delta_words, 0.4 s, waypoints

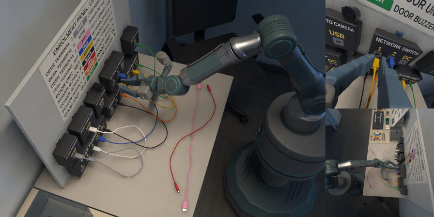R -168 1068 867, -84 40 38, 37 -8 92, 15. Base. Camera 1254, -1 82 57, 100 1 0

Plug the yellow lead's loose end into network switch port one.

R left 12 up 1 away 4 tipnear 1 tipright 2 close 15 B500500500
